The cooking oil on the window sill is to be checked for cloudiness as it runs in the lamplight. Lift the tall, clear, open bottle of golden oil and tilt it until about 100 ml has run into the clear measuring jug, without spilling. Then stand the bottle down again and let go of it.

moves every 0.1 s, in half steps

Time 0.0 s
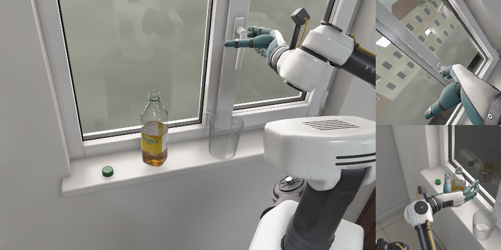C536 R538571447419512558558499581096t515488623i521606624m504606625r487607622l472604602e634591396

R495496498
R495500498
R495506498e499520513
R493518499e500530511
R493528499e499542509
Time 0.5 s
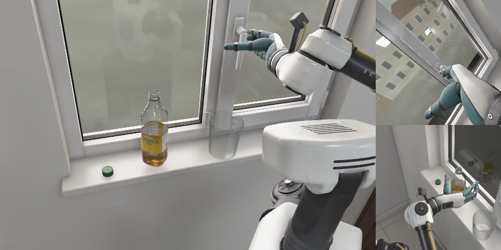C536 R538574447419512558558499581096t515488623i521606624m504606625r487607622l472604602e634593396

R493536499e497552510
R495544498e499560513
R495554498e498570522
R495554498e497570525
R493550499e497568525
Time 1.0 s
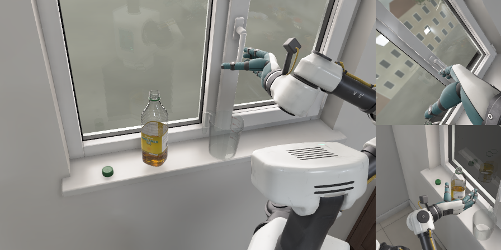C536 R537587447419512558558499581096t515488623i521606624m504606625r487607622l472604602e633607398

R493542499499500498500e497558514
R495540498e496558512
R495542498e495562515
R495544498e495566519
R493542499e496564517
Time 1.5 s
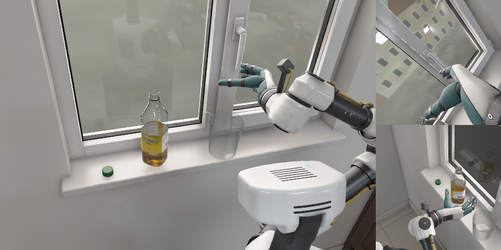C536 R537599447420513558558499581096t515488623i521606624m504606625r487607622l472604602e632620399

R493542499e494562518
R493540499e494560518
R495540498e494562518
R495540498e494564518
R495540498e493562516
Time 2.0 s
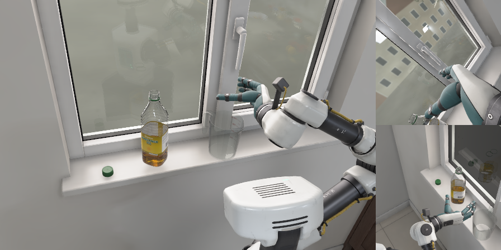C536 R537610447420513558558499581096t515488623i521606624m504606625r487607622l472604602e631633401

R495542498e492564518
R495542498e492566518
R495542498e492566516
R495542498e492566516
R495540498e493564514
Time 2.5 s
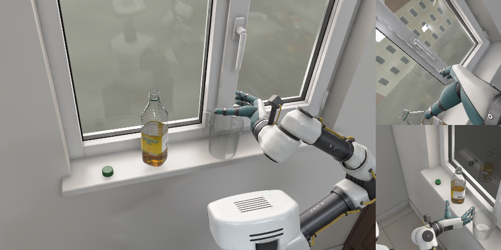C536 R537621447420513558558499581096t515488623i521606624m504606625r487607622l472604602e630648402

R497540497e492566516
R497540497e491566515
R497542497e491568515
R498538496e492566508
R500530494e493560499
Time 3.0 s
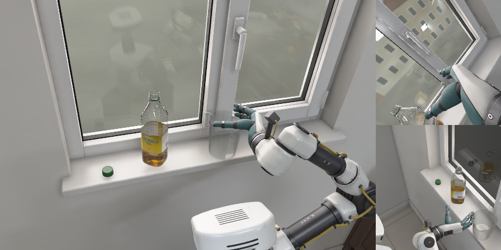C536 R537632447420513558558499581096t515488623i521606624m504606625r487607622l472604602e628663402

R500518496e495546498
R500508496501500502500e498530505
R500500496
hold
hold
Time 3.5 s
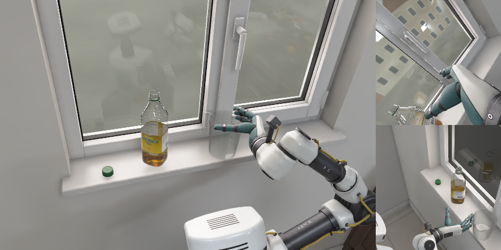C536 R538633447419512558558500581096t515488623i521606624m504606625r487607622l472604602e628668400

hold
hold
R488492498504496498500
R480486499505492496500
R466478506508484492500
R451474512508476488500
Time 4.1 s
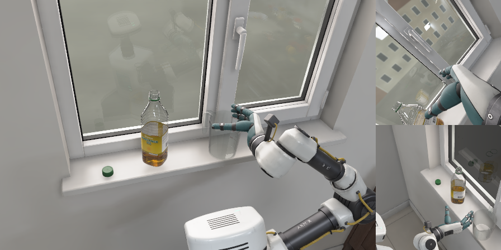C536 R535632447417513554554496584096t515488623i521606624m504606625r487607622l472604602e627667402

R431478522505470481500
R416490532500466474500
R410510539493466468500
R411528545488468466500
R417544549486470465500
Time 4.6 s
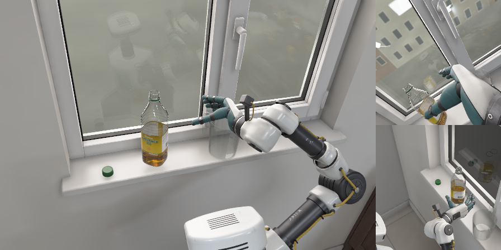C536 R517631453410530532530488595096t515488623i521606624m504606625r487607622l472604602e618662414

R425554548482474466500
R441554540484478472500
R458544528487484479500
R474528515493490488500
R487512505495496493500
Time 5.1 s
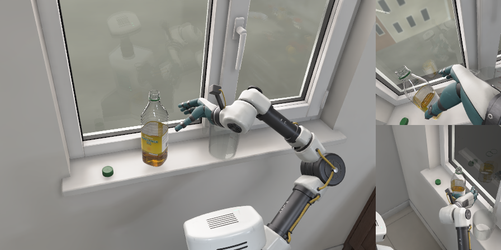C536 R502645463416554509509497600096t515488623i521606624m504606625r487607622l472604602e608660424

hold
hold
hold
hold
R499498498
R495502498
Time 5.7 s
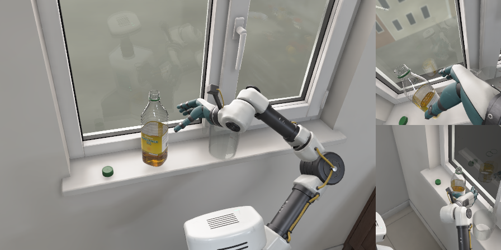C536 R501646464417555508508498600096t515488623i521606624m504606625r487607622l472604602e608659425

R487508499500498500500
R468520502497492499500
R451536507497484497500
R438548506497482497500
R432550502
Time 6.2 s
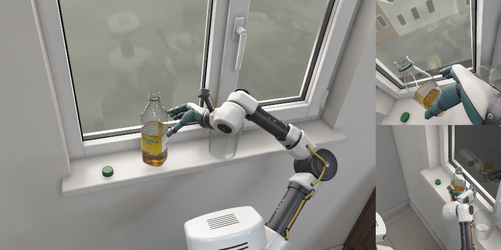C536 R493653465418557499499500600096t515488623i521606624m504606625r487607622l472604602e604660429

R436540498
R448530493
R465520495
R481510497
R493502499
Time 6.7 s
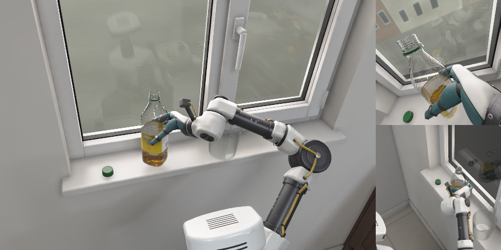C536 R481661464418557498498500600096t515488623i521606624m504606625r487607622l472604602e598653428

hold
R500496496
hold
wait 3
R500494496
R500492496
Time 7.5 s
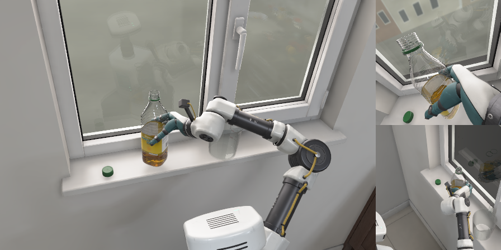C536 R481661464418557498498500600096t515488623i521606624m504606625r487607622l472604602e598652428

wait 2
R500496496
hold
Rt500503501i500497501m500496500r500497500l500498501
Rt500505501i500496501m500495500r500495500l500497502
Ri500496501m500495500r500495500
Rt500506500i500502499m500495500r500495500
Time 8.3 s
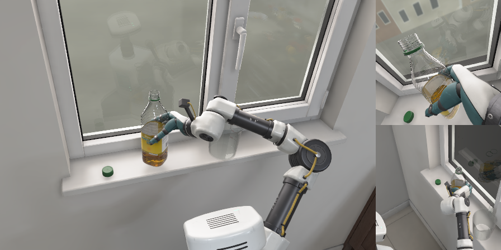C536 R481661464418557498498500600094t515492624i521602625m504602625r488602622l472602604e598652428

Rt500506500m500495500r500495500l500497502
Rt500506500m500495500r500495500l500497502
Rt500506500i500501500m500495500r500495500l500497502
Rt500506500m500500501r500495500l500497502
Rt500503500i500494501m500499500r500497500l500496502
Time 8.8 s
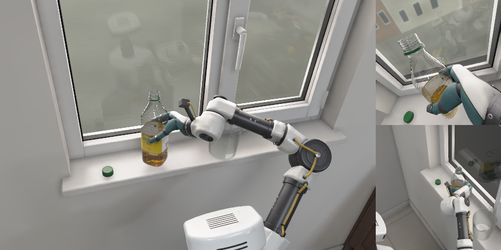C536 R481661464418557498498500600087t515500624i521606624m504597625r488595622l472598606e598652428

Rt500512501i500489503m500496500r500499500
Rt501521501i500485503m500492500
Rt501526500i500486503m500491500
Rt501524499
Rt501524499i499486502m500490500r500499500
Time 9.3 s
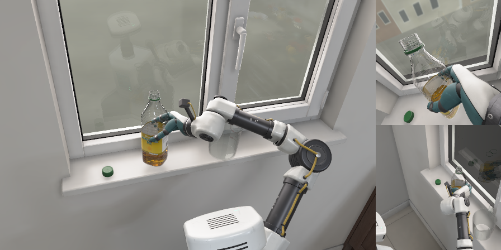C536 R481661464418557498498500600078t515505625i521599626m504597625r488594622l472594607e598652428

hold
R499492498t501522499
R500486496
R500476496
R500464496t502523499r500496500
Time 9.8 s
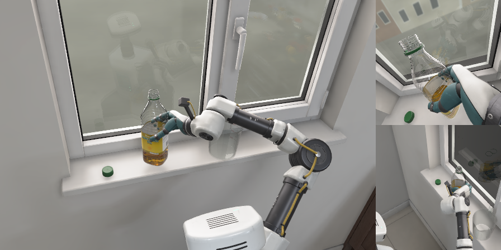C536 R481660464418557498498500600077t514505625i520598626m504596626r487594622l472594607e597650426

R502464495
R503470497
hold
R501490497
hold
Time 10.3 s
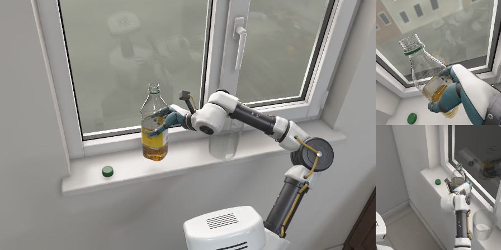C536 R481655464418557498498500600077t514505625i520598626m503596626r487593621l472594607e597647424

hold
hold
R503494497498502501500t503523498i500487501
R505492496494506500500
R510490492485512500500
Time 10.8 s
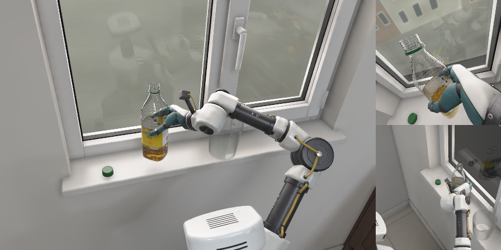C536 R481655464417556498499501600076t514506624i520597626m503596625r487593621l472594607e596646423

R513488488478518500500
R516488487474522500500
R521488487470522501500
R526488485467524503500
R528486484467524505500
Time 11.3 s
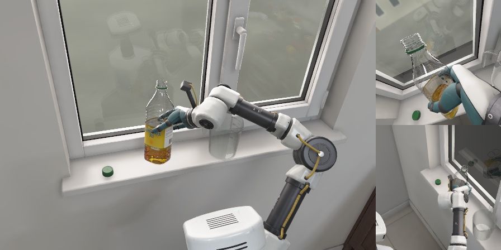C536 R485653462417556500517525596076t515506624i520597626m504597625r487593621l472594607e595641418

R532486483468524507500
R531488481469522508500
R535488479467522509500
R537488478465522510500
R537490478466522512500
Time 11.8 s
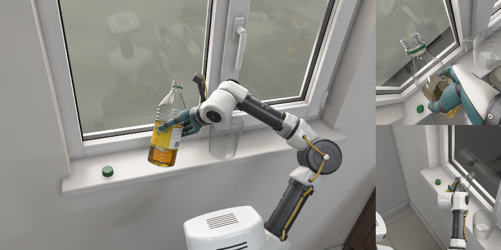C536 R493651458414550502532551580076t515506624i521597626m504597625r487593621l472594607e598641416

R538490478467522514500
R538492478469520515500
R540490477467520516500
R540492477468518517500
R540492477467518520500
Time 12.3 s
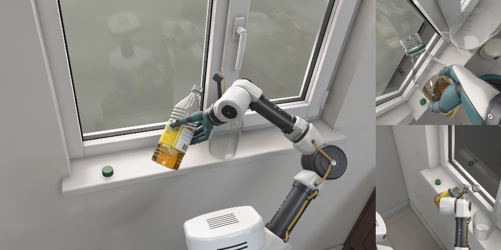C536 R503649454409540506536575556076t514506624i521598626m504597625r487593621l472594607e604648418

R538494478467516520500t504521499m500489500r500496501
R538492478467516520500
R535494479468516522500
R533496480469514524500
R527496482471510523500
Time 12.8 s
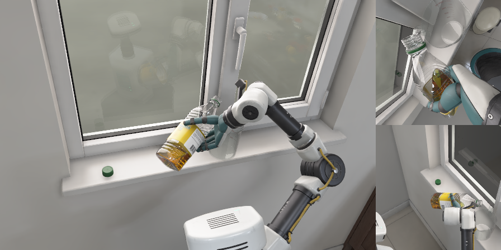C536 R512649449404525510527592529076t516506624i521598626m504597625r487593622l472594607e609662426

R524496484474508521500
R517496489479506517500
R511498491486504512500
R506496493490500506500
R502496495495500504500t501522499r500497500
